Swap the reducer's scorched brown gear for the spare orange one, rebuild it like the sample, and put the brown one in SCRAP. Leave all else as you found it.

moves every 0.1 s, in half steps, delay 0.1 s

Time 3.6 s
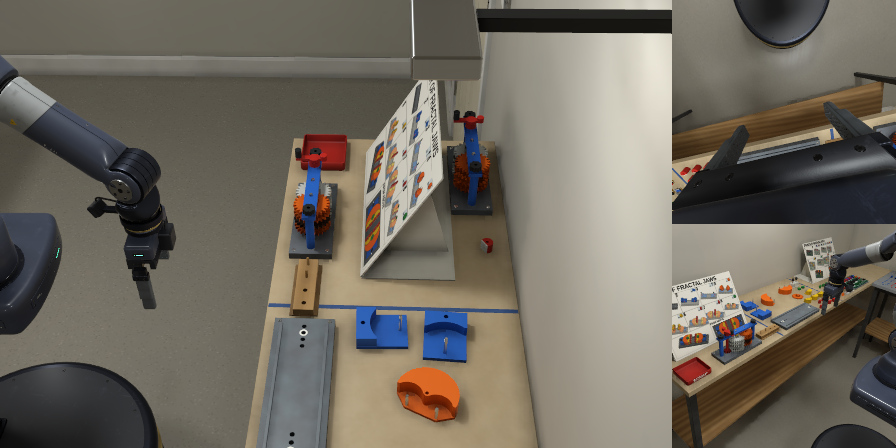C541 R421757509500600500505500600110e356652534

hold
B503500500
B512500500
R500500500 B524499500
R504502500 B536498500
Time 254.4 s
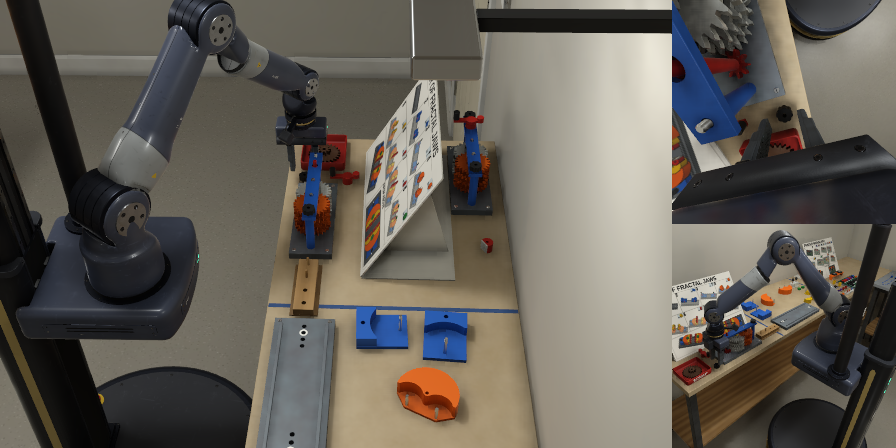C541 R483794633500600500400500507040e443676589

R500518498
R500534498
R498534498
R498524498
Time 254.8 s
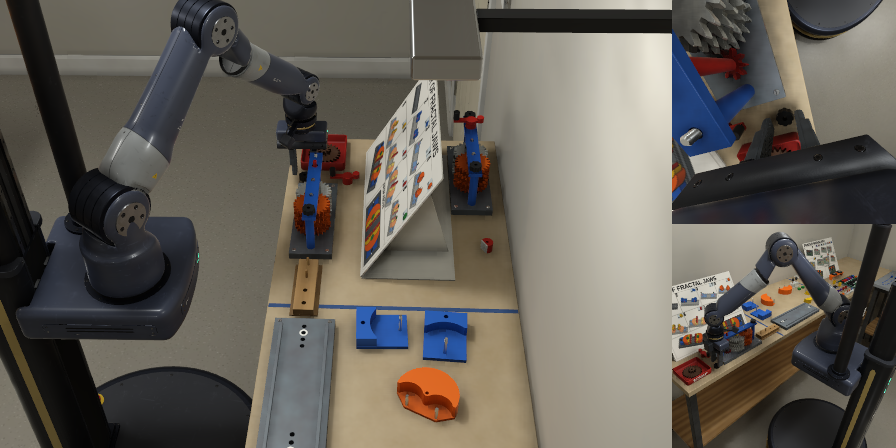C541 R483798633500600500400500507033e444678590

hold
R500502498
hold
R498500498500500500482
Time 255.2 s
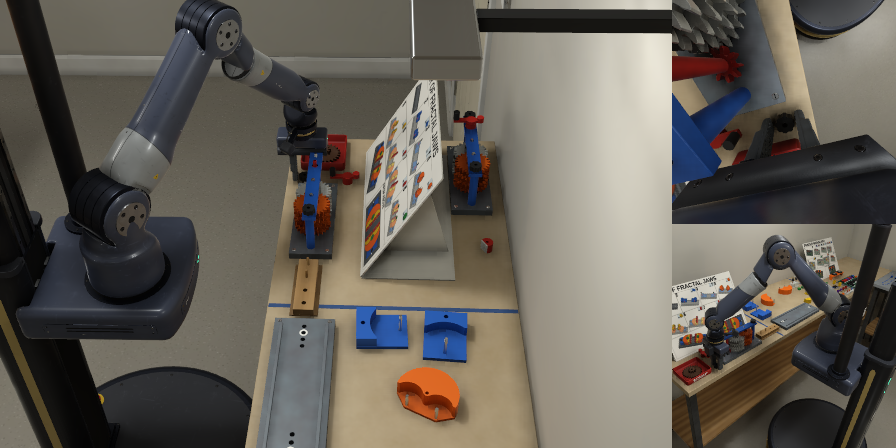C541 R483801633500600500400500507033e445680592

hold
hold
hold
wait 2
R500474500
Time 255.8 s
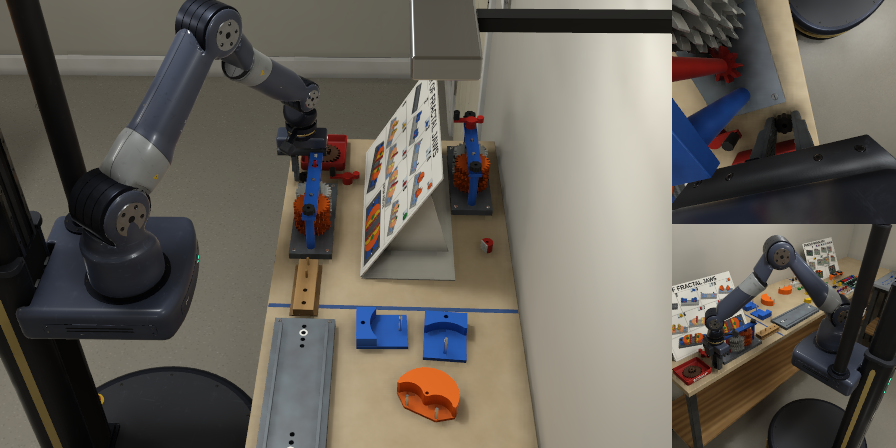C541 R483802633500600500400500507024e445680592

R500446500
R500424498
R500412496
R502414494
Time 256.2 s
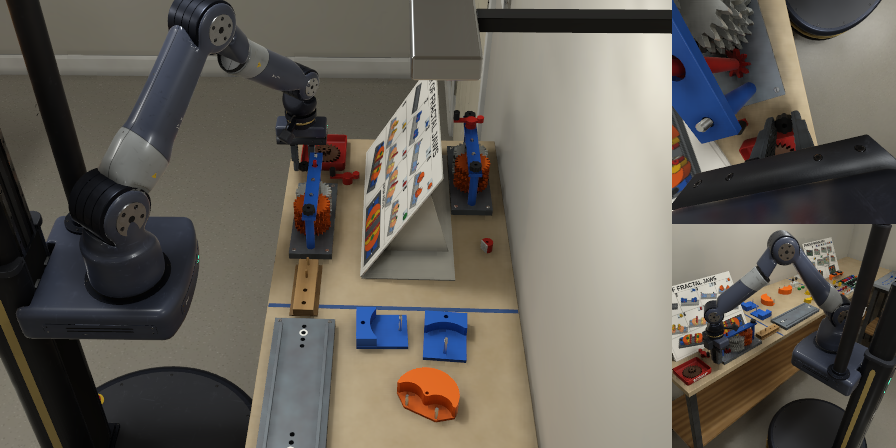C541 R483792633500600500400500507024e442674588

R503420490500496502500
R505438488500470502500
R507452485500442500500
R507462483500424498500
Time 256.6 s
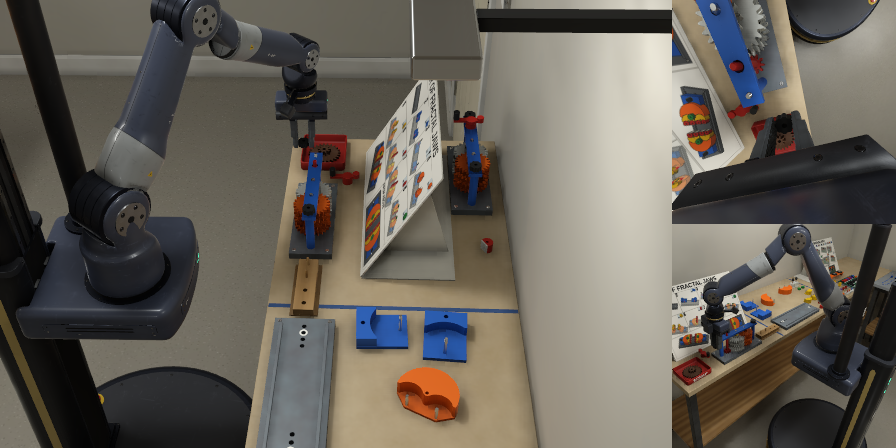C541 R484775632500600500400500498024e438667581

R507466483500414500500
R507472483500408500500
R509476483500410500500
R511476479500408500500
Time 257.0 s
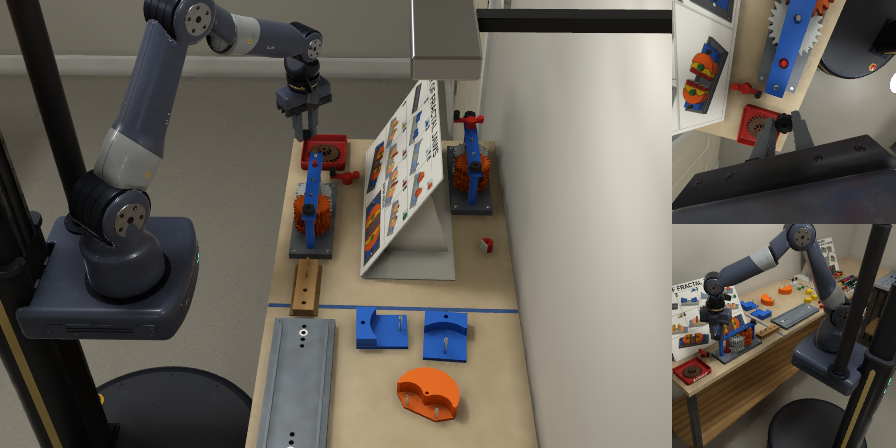C541 R485768629500600500420500440024e436664577

R510478477500408500500
R510480477502408498500
R509480479502410498500
R509484479500408500500
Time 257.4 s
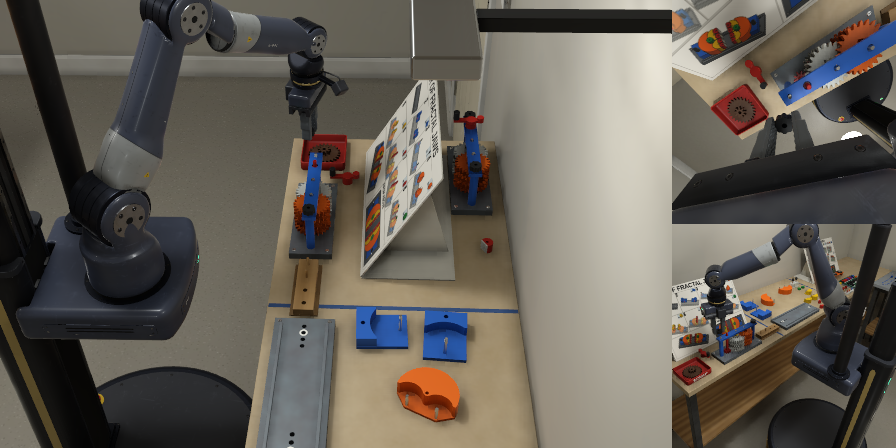C541 R488763624500600500476500403024e435662574

R509492481500412500500
R507508485500432500500
R505520486500456500500
R503516490500478500500
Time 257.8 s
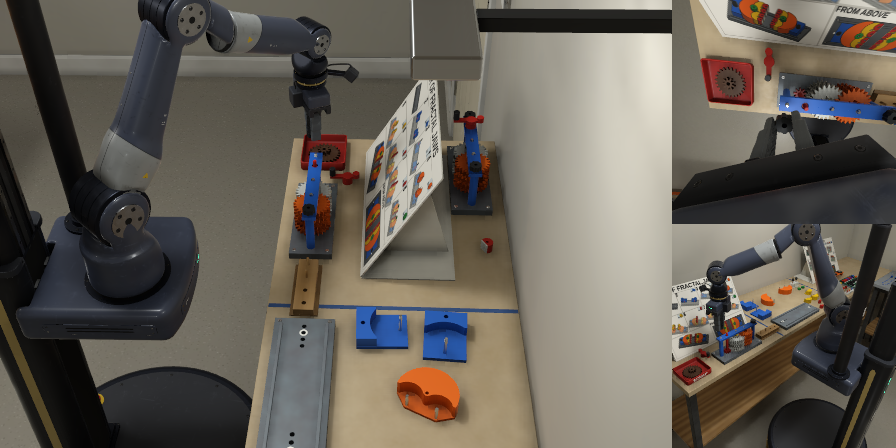C541 R490762621500600500536500407024e436661572

hold
hold
R500520500
R502540500
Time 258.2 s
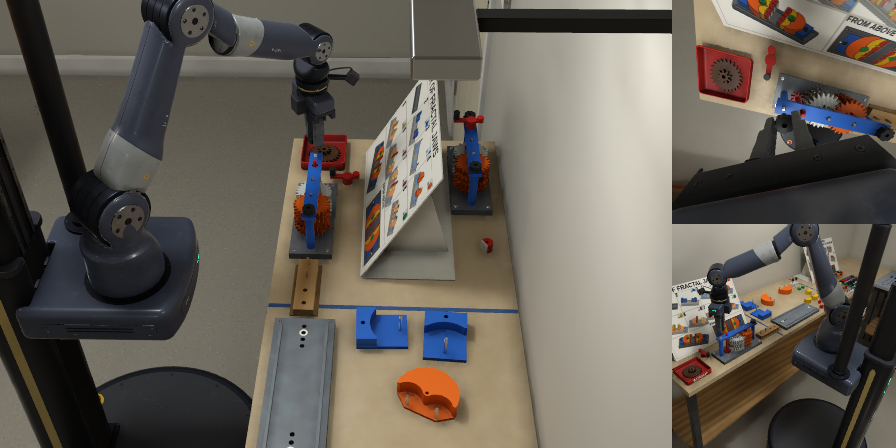C541 R490764620500600500545500411024e437661572

R502540500
R500526498
R498516498
R498510498
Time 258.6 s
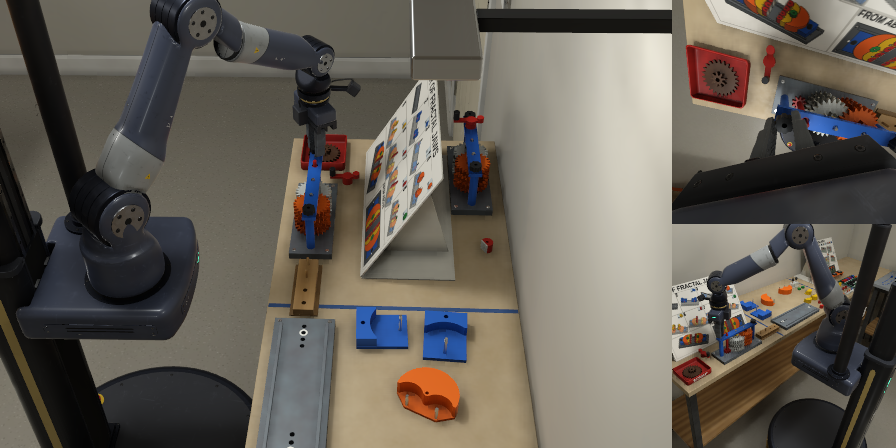C541 R491772620500600500545500411024e440664575

R500504498
hold
hold
R500502498500548500500
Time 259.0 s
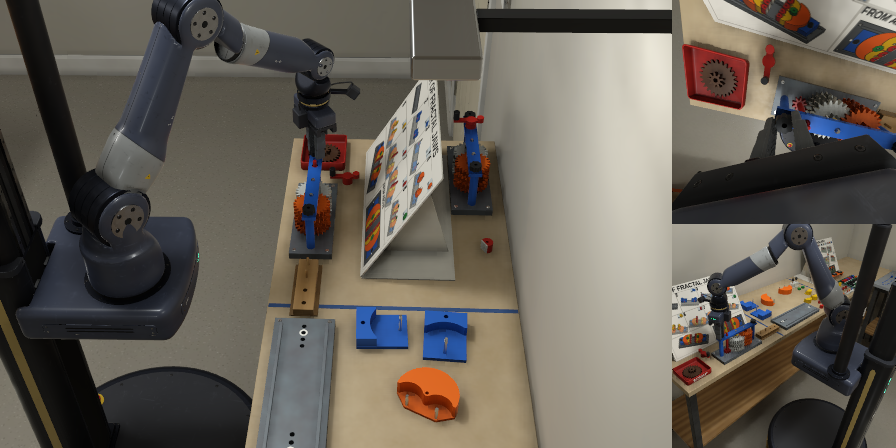C541 R491773620500600500545500411024e440665575

R500502498500598500500
R498502498500618500500
R498502500500620500500
R498502500500620500500
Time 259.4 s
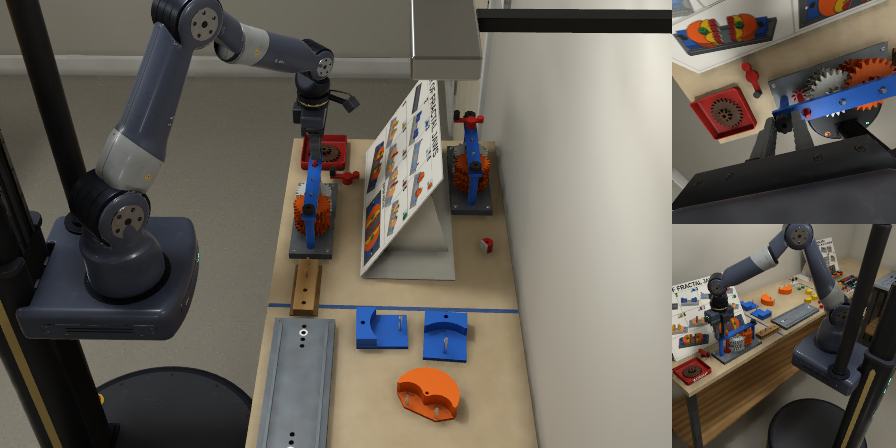C541 R491773620500600500469500405024e440664575

R498502500500620500500
R500502502500622500500
R500502502500620500500
R500502502500620500500
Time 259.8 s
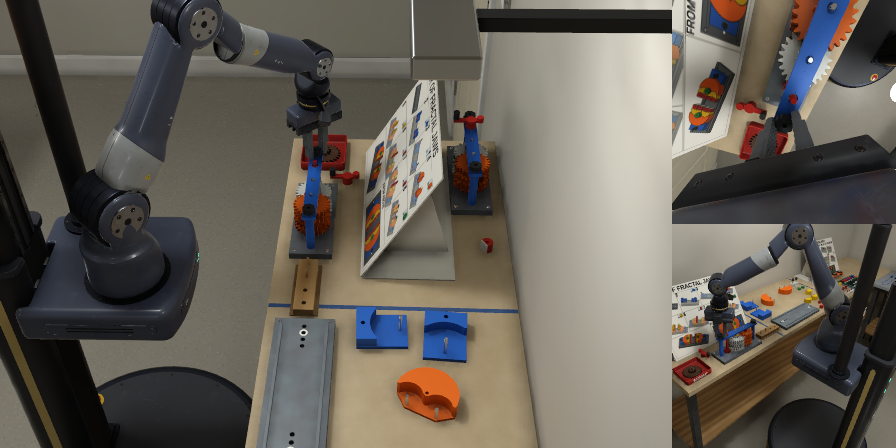C541 R490773619500600499407500464024e440664575

R500502504502620500500
R502502504502622500500
R502502504502620500500
R502502504502620500500
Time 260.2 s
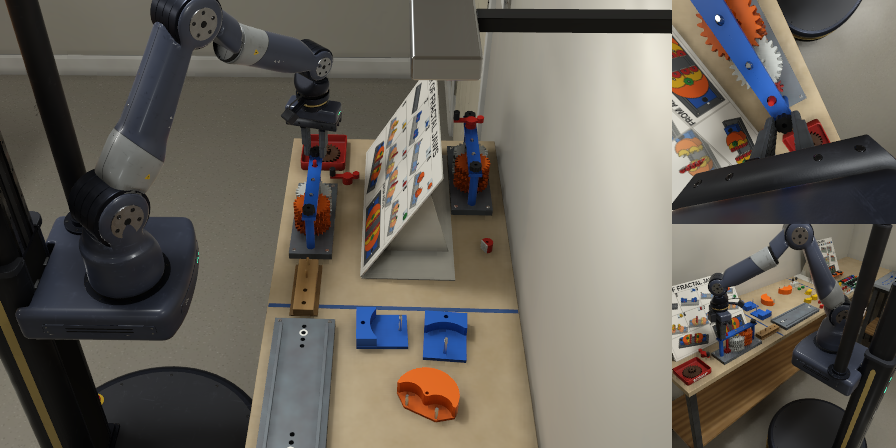C541 R490773619500600499413500550024e440664575

R504502504502620500500
R504502504502620500500
R504502502502622500500
R506502502500620498500
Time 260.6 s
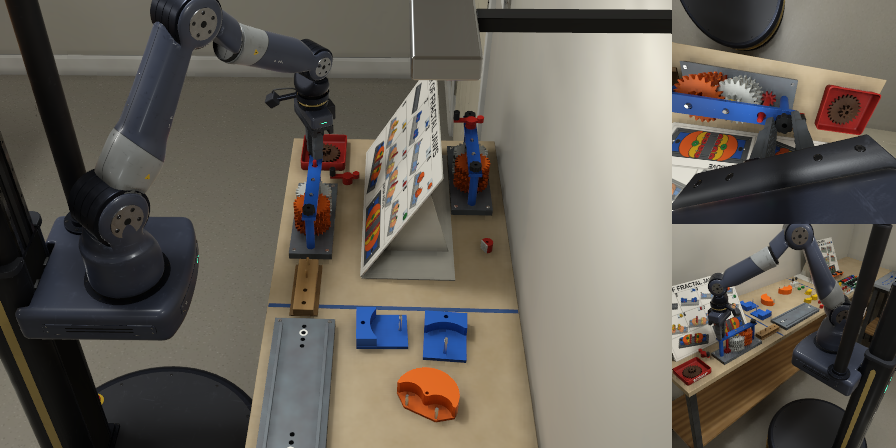C541 R490774620499600500473500596024e440664575

R506502502500620498500
R506502500502620498500
R504502500502622498500
R502502500502622500500
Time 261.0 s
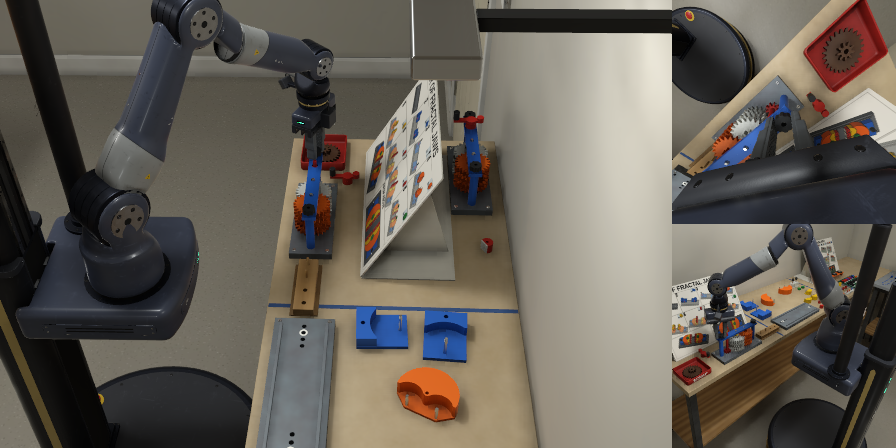C541 R490774620500600499557501582023e440665575

R502502500502620500500
R502502500500620500500
R502502500500620500500
R502502500500620500500
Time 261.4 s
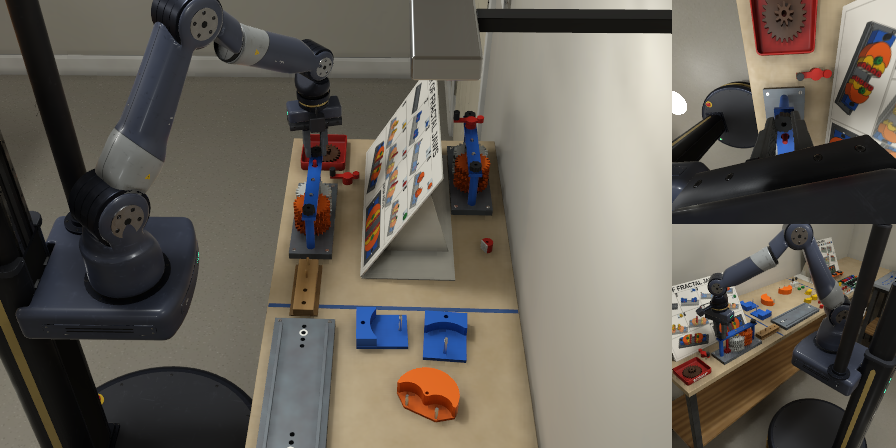C541 R490774620500600500600500508023e440665575

R502502500500614500514
R502502500500572500509
R502502500
hold
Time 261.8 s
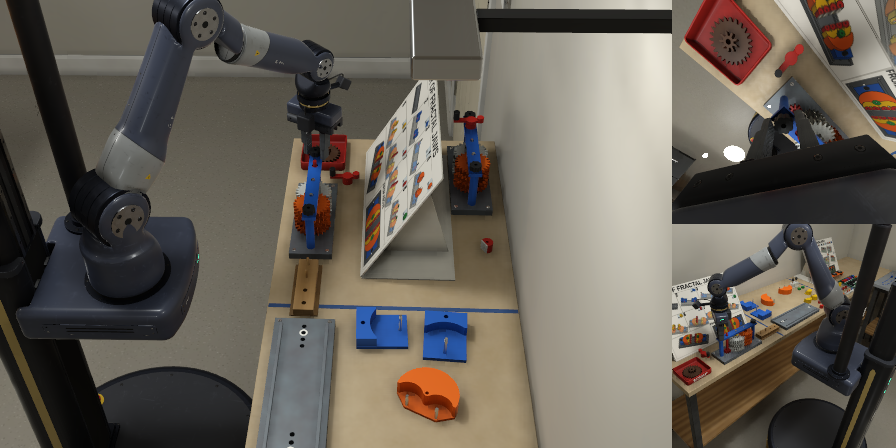C541 R491774620500600500584500446032e440665575

R500498498500492500500
R498498498500452500500
R498498498500408498500
R498498498500384498500
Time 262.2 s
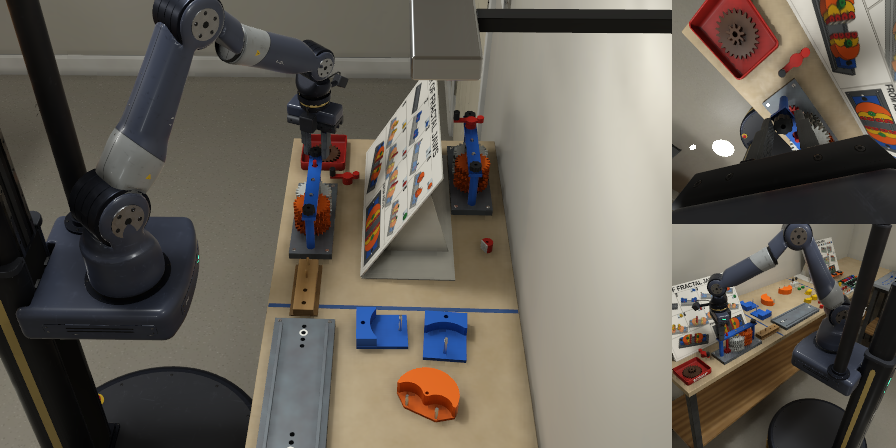C541 R491774620500600500594500467032e440665575

R500498498500380500500
R500498498500382500500
R500498498502382500500
R498498498502382500500
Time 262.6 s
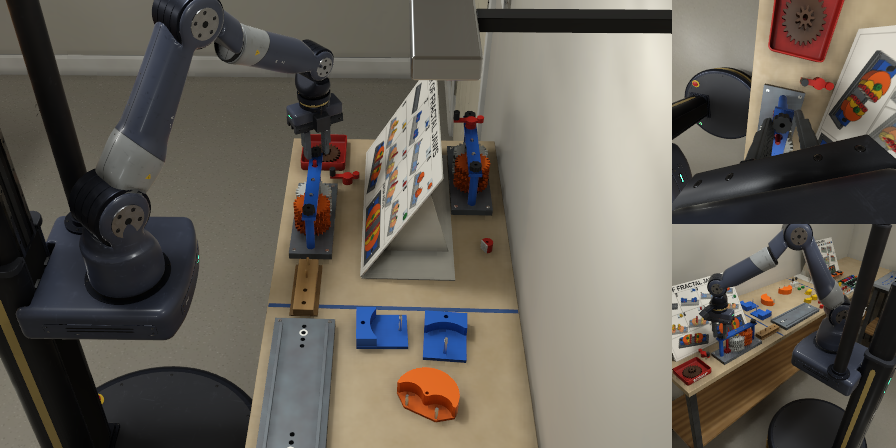C541 R491774620500600500579500562032e440665575

R498498498500382500500
R498498498500380500500
R500500500500382500500
R500500498500382500500
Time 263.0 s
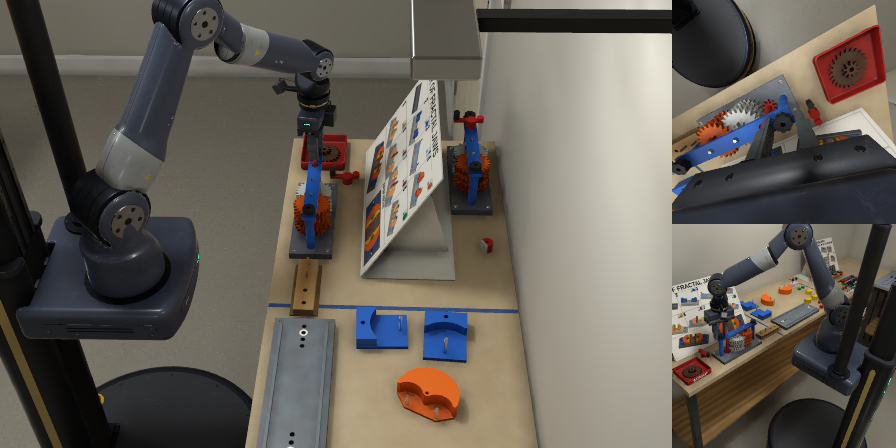C541 R491774620500600500514500599032e440665575

R500498498500380500500
R498498498500380498500
R498498498500380498500
R498498498500382500500
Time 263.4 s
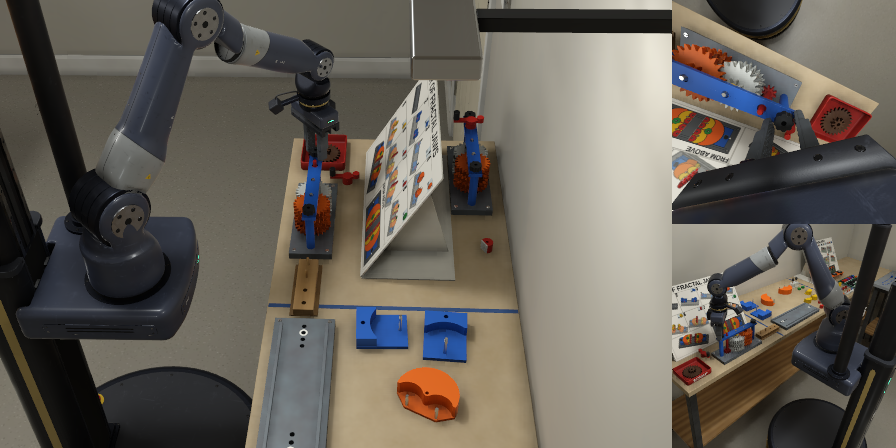C541 R491774620500600500432500573032e440665575

R500498498500382500500
R500498498500382500500
R500498498500382500500
R500498498500382500500
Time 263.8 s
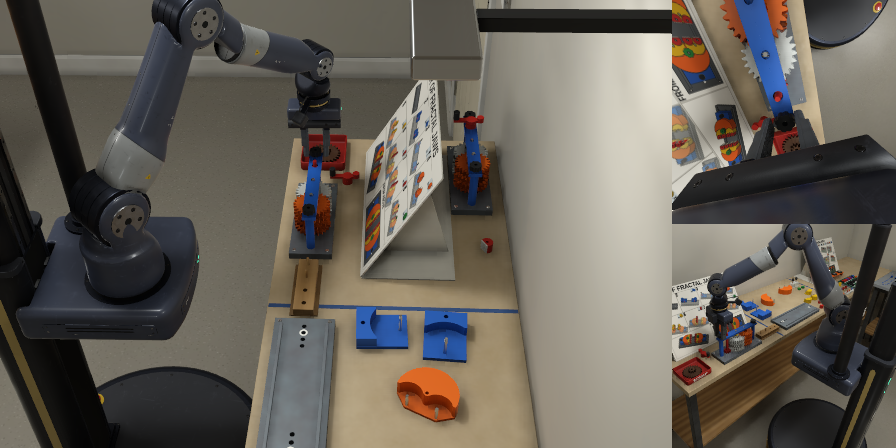C541 R491774620500600500400500494032e440665575

R498500498502380500500
R498500498502382500500
R498498498500382498500
R500498498500382498500
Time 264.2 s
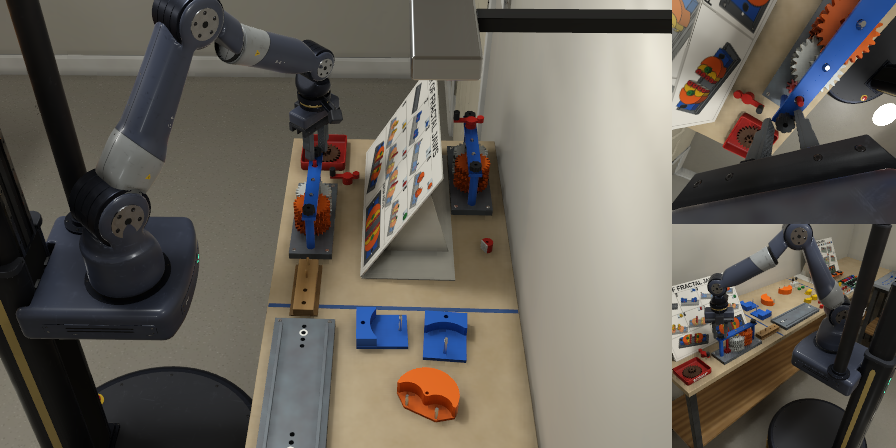C541 R491774620500600500442500419032e440665575

R500498498500380500500
R500498498500382500500
R498498498500388500500
R498498498502430500500
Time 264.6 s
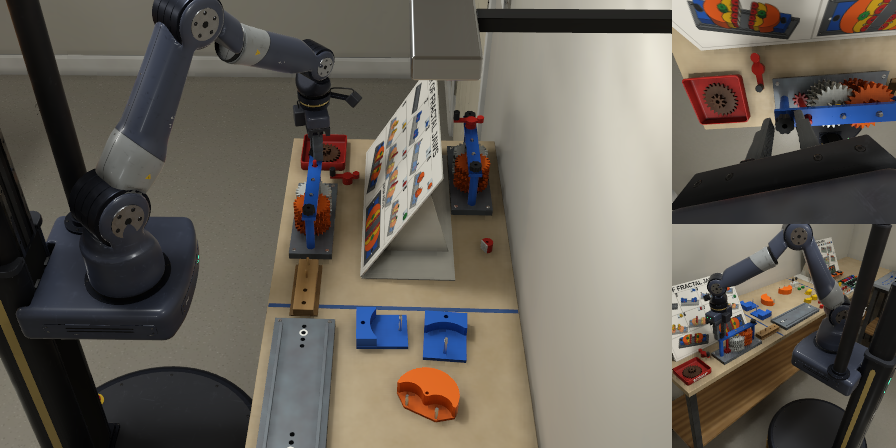C541 R491774620500600500526500403032e440665575

R498498498502476500500
hold
hold
R500498500500500500487
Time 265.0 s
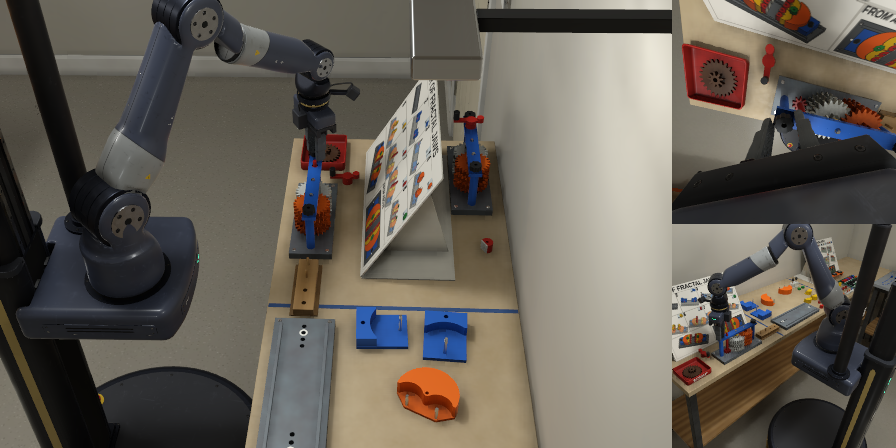C541 R491774620500600500545500411032e440665575

hold
R500500498
hold
R498500498500508500500
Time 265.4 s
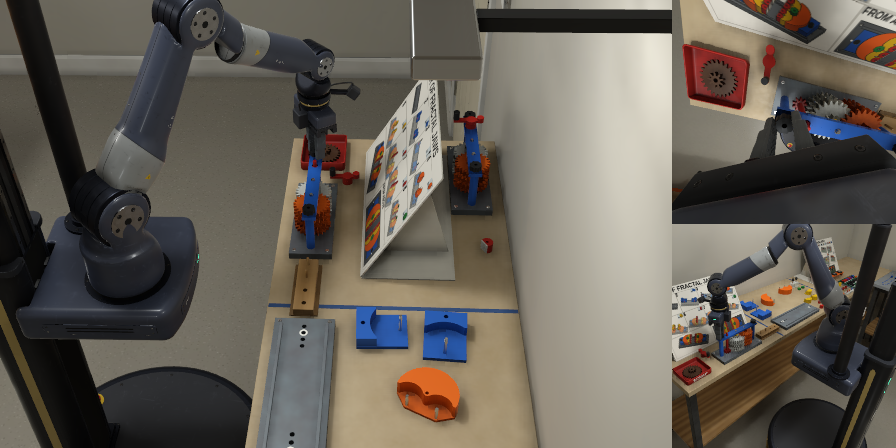C541 R491774620500600500545500411024e440665575

R498500498500550500494
R498500498500594500500
R498500498500614500500
R498500500500620500500
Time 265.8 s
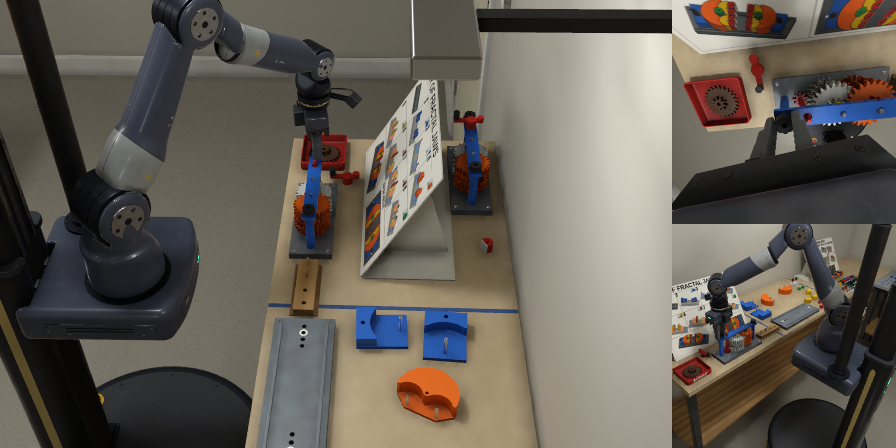C541 R491774620500600500500500400024e440665575

R498500500500620500500
R498500502500618500500
R498500502500618502500
R498500502502620502500
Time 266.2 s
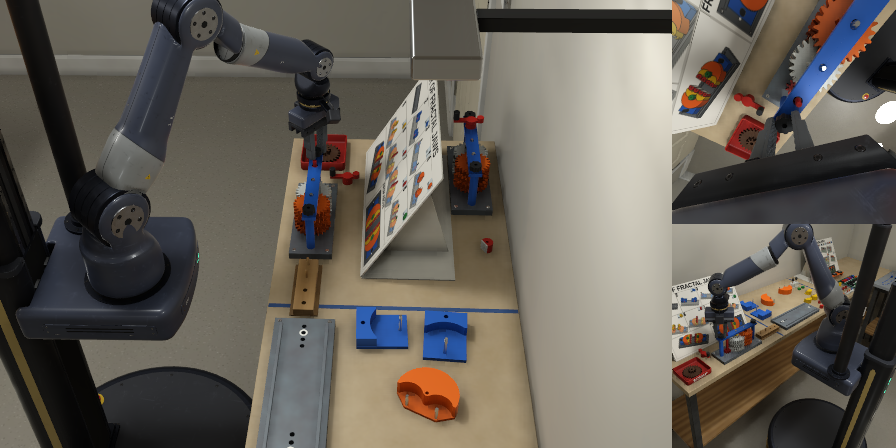C541 R491774619500600499423500436024e440664575

R500500502502620500500
R502500502500622500500
R502500502500620500500
R502500502500618500500
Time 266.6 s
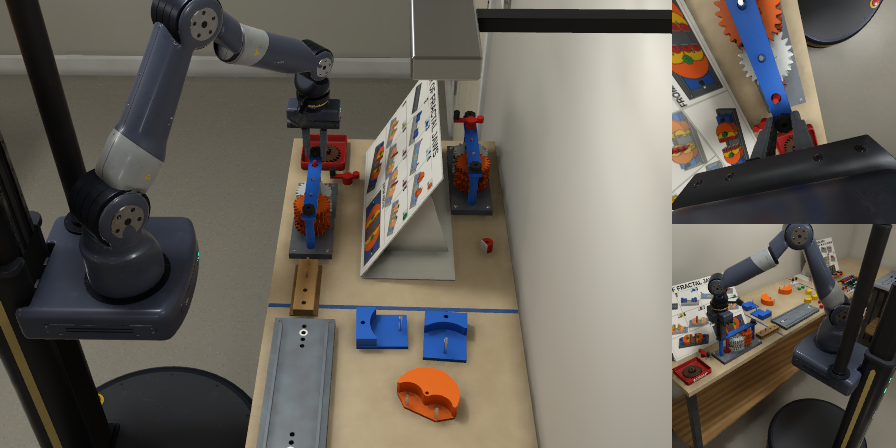C541 R490774620500600499402500520023e440665575

R502500502502620500500
R502500502502618500500
R504500502500620500500
R504500502500620500500
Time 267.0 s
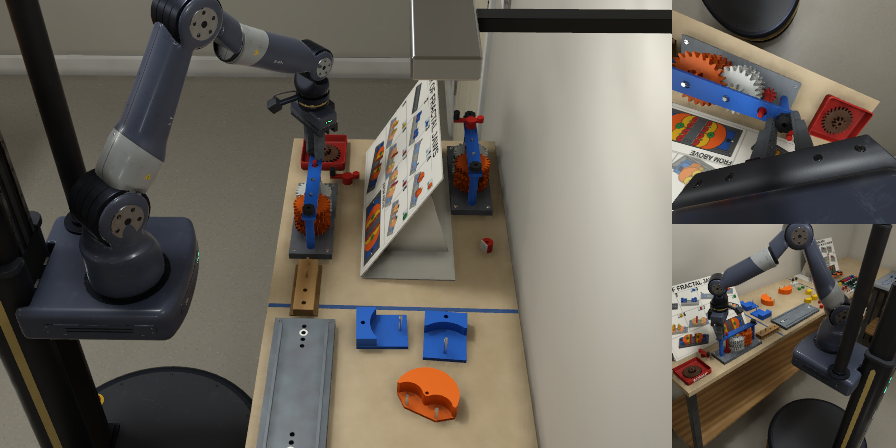C541 R490774620499600500453500588023e440665575

R504500502500618498500
R504500500500618498500
R504500500500622498500
R504500500500620498500
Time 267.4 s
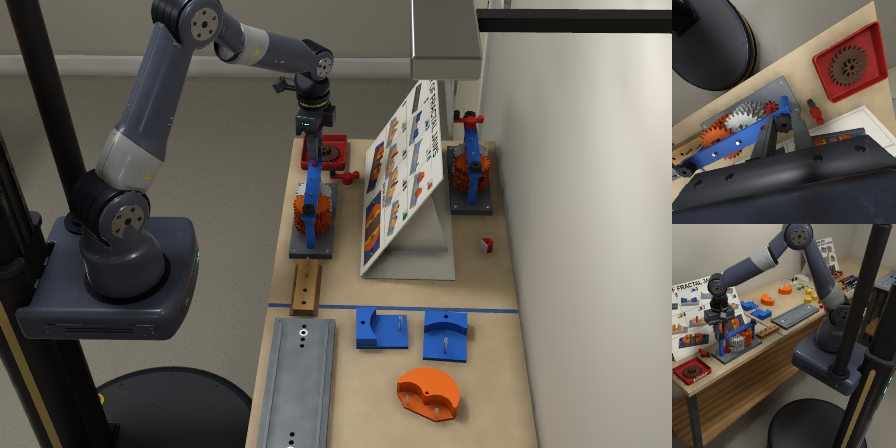C541 R490774620499600500538501592023e440665575

R504500500500620498500
R504500500500618498500
R504500498500620500500
R504500498500620500500
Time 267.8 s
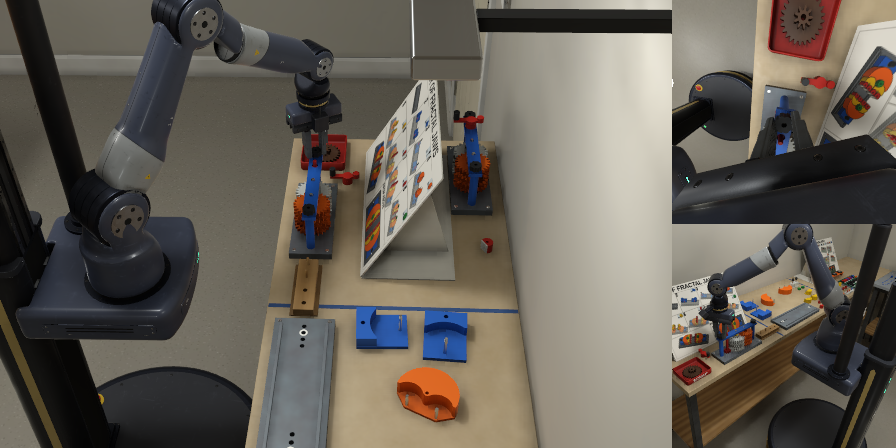C541 R490774620499600500599501517023e440665575

R502500498500620498500
R502500498500610500515
R502500498500570500509
hold
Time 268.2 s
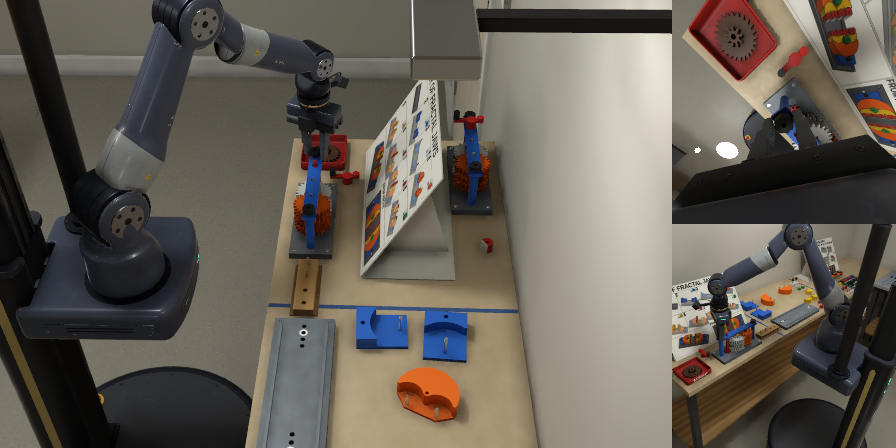C541 R491774620499600500586501449033e440665575

hold
R498498498500492500500
R498498498500450500500
R500498498500406498500
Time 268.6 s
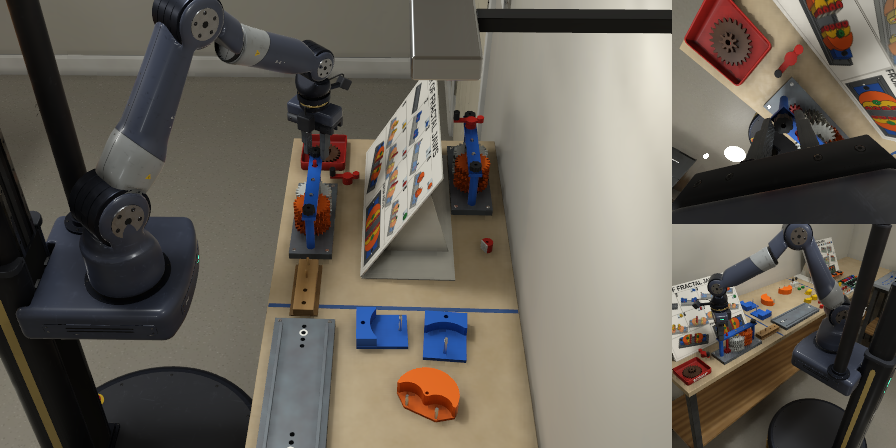C541 R491774620500600500587500450032e440665575

R500500498500384498500
R498500498500384500500
R498498498500382500500
R500498500500380500500
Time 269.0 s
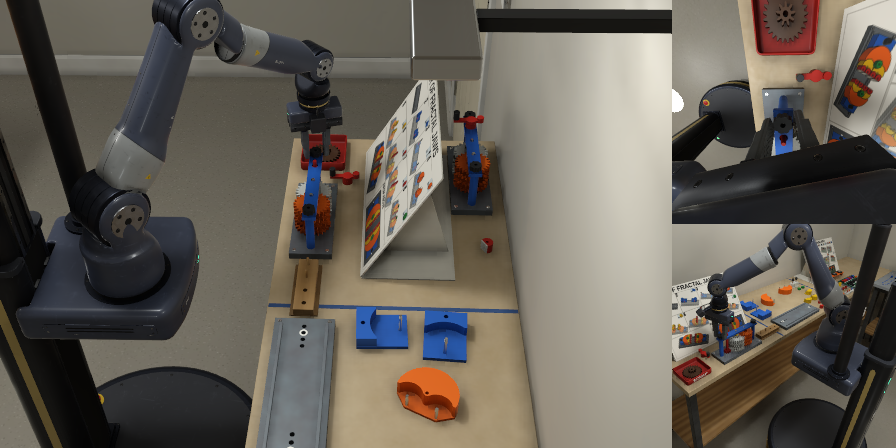C541 R491774620500600500595500531032e440665575

R500498498500380500500
R500498498500382500500
R498498498502382500500
R498500498500380500500
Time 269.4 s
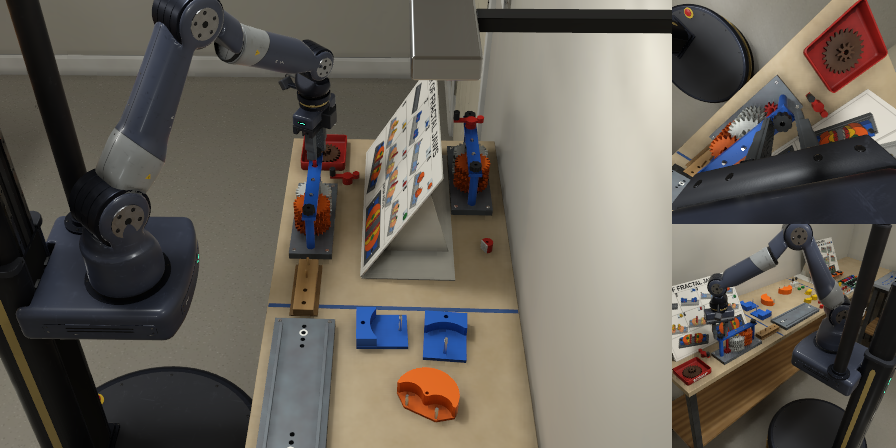C541 R491774620500600500536500593032e440665575

R500500498500382500500
R500498500500382500500
R498498498500382500500
R498498498500382500500
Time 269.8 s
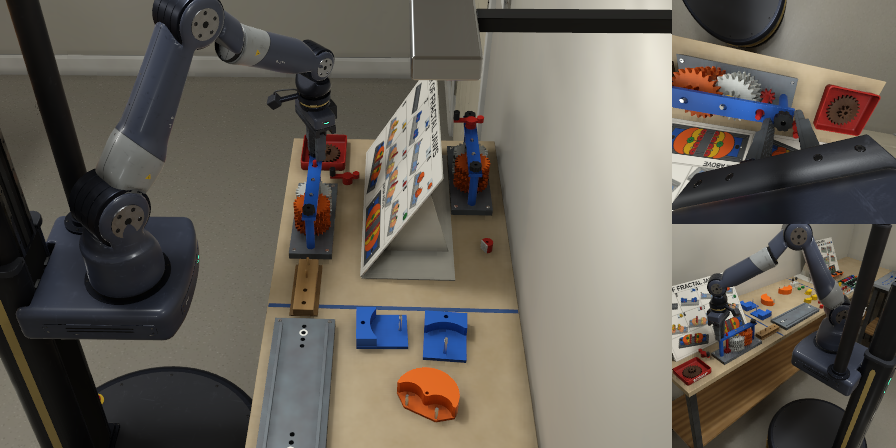C541 R491774620500600500441500581032e440665575

R498498498500382500500
R500500498502382500500
R500500498502380500500
R500498498500382498500
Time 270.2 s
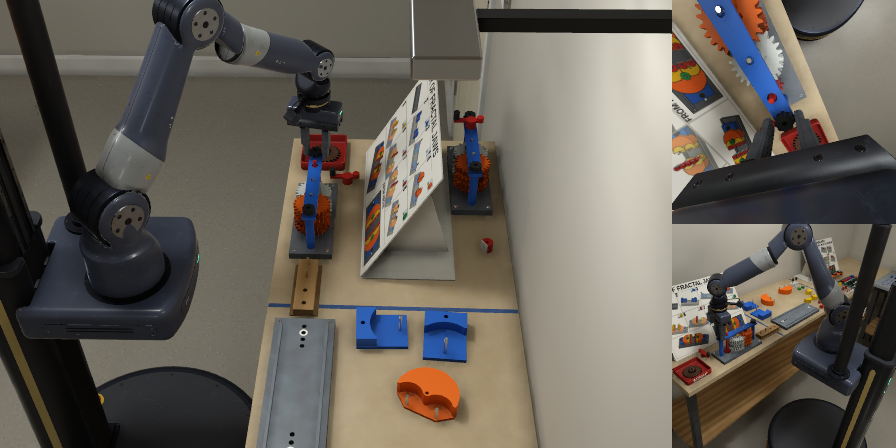C541 R491774620499600500401499516032e440665575

R498498498500382498500
R498498498500382500500
R500498498500380500500
R500498498500382498500
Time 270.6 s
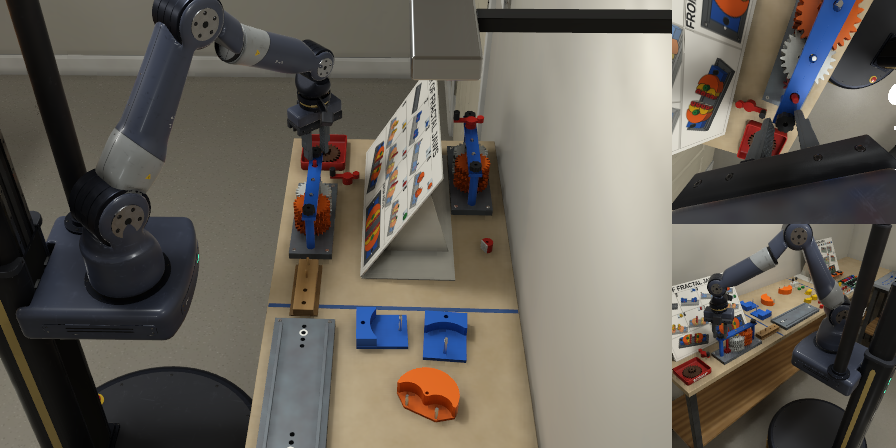C541 R491774620500600500433500425032e440665575

R498500498502382500500
R498500498502380500500
R500498498500382500500
R500498498500390498500
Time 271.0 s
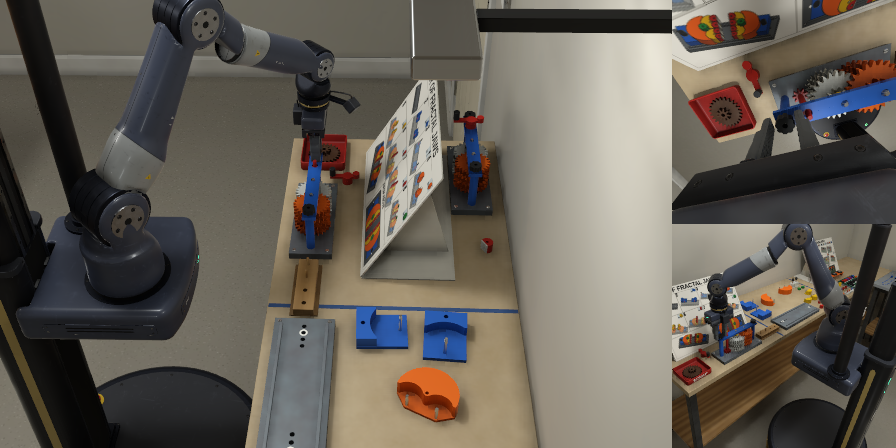C541 R491774620500600500504500400032e440665575

R498498498500432498500
R498498498500474500500
hold
hold
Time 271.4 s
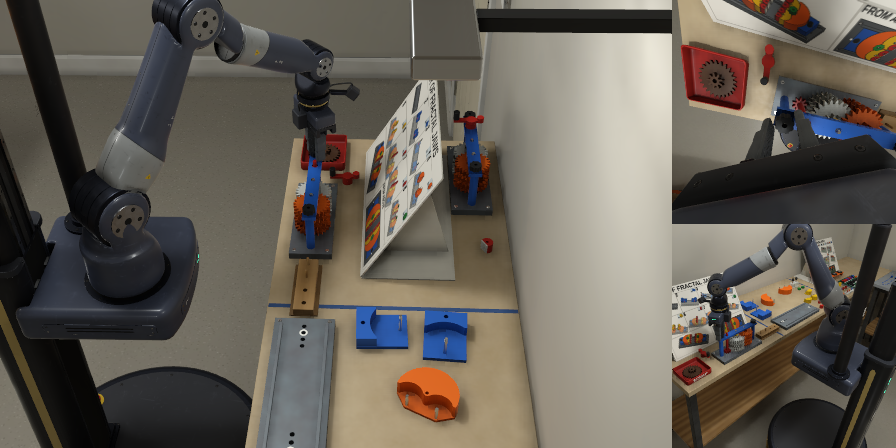C541 R491774620500600500545500411032e440665575

R500500498502500500487
hold
R498498498
hold
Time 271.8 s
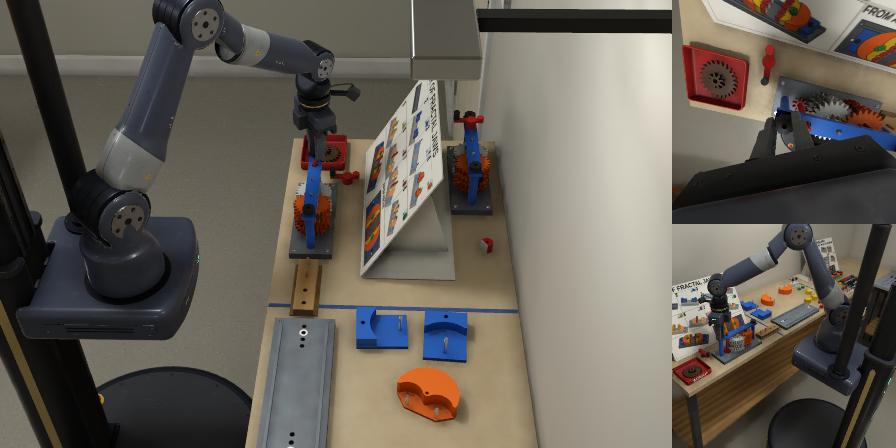C541 R491774620500600500545500411023e440665575

R498498498500508500500
R498498498500550500495
R498498498500594500500
R498498498500614500500
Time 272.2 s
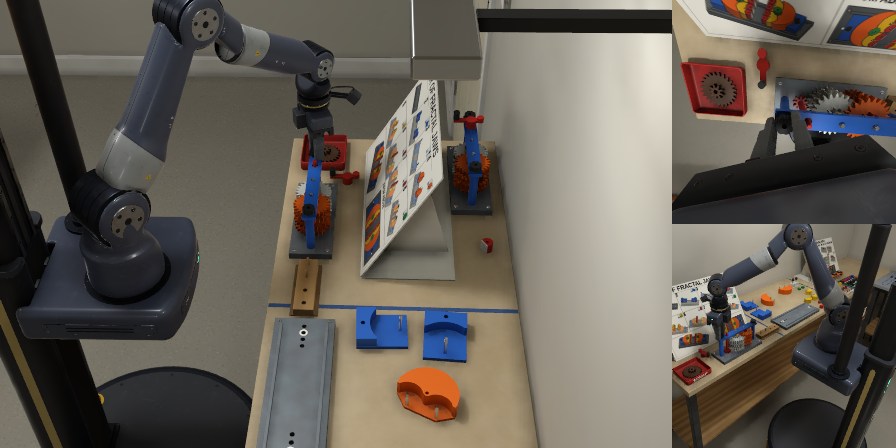C541 R491774620500600500521500402023e440665575

R498498500500616502500
R498498500500620502500
R498498502500620500500
R498498502500620500500
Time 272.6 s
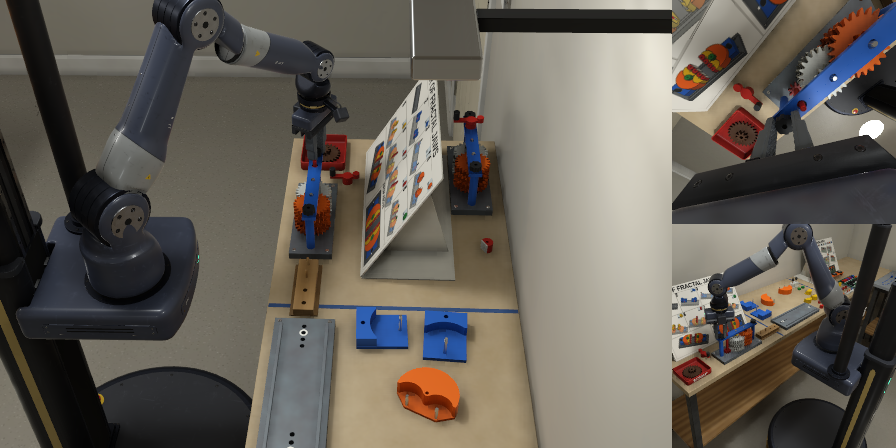C541 R491774619500600500430500429023e440665575

R498498502500620500500
R500498504500618500500
R500498504502620500500
R502498504502618500500
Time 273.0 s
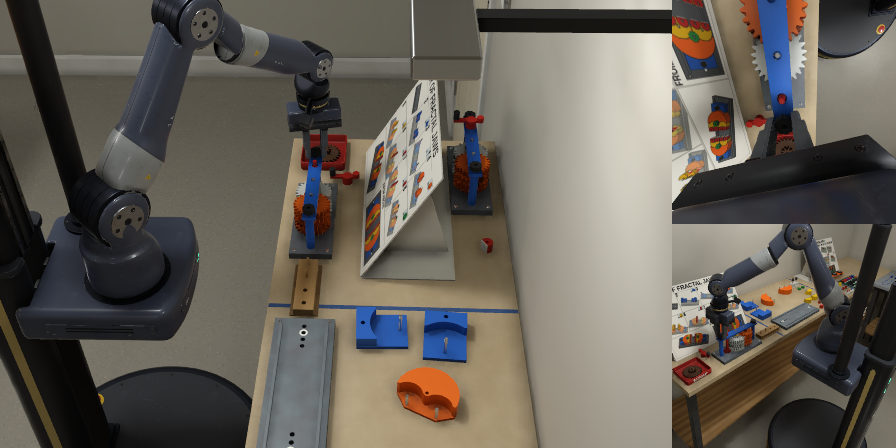C541 R490774619500600499400500498023e440665575

R502498504502620500500
R504498504502620500500
R504498504502618500500
R504498504502618498500
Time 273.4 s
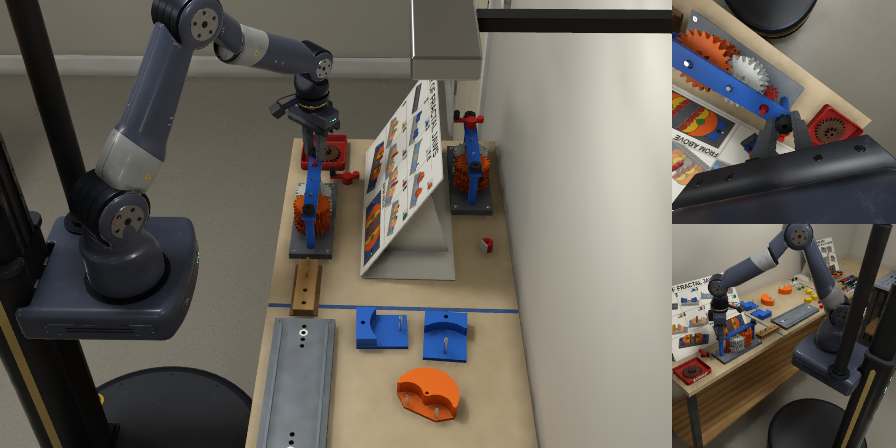C541 R490774620499600499444500583023e440665575

R506498504502620498500
R506498502502618498500
R506498502500618498500
R506498500500620498500
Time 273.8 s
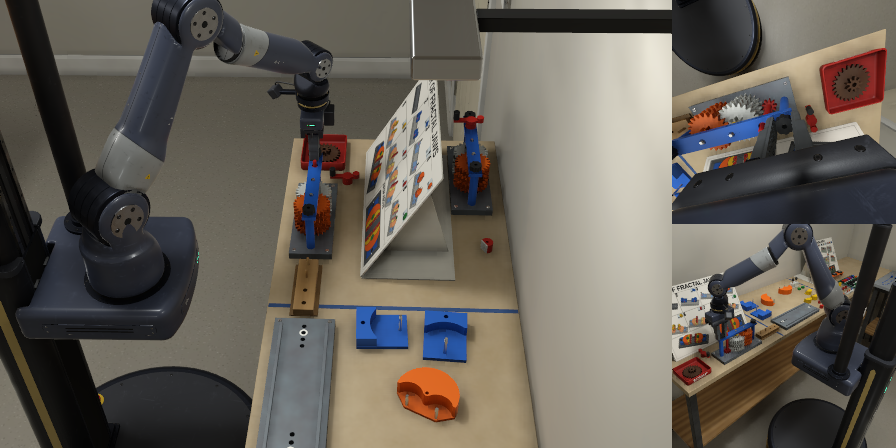C541 R490774620499600500517500599023e440665575

R506498500500620498500
R506498498500620498500
R506498498500618498500
R506498498500620498500
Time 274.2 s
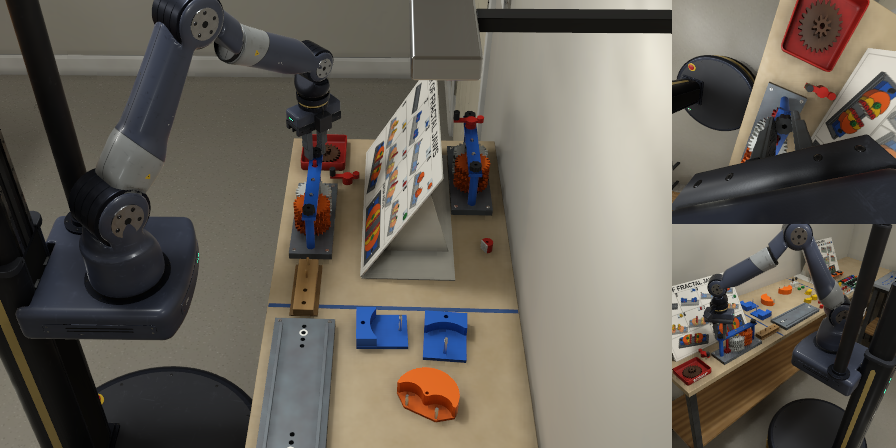C541 R490774620499600500587501549023e440665575

R504498496500618500500
R504498496498618500500
R502498496498610500514
R502498496500570500509
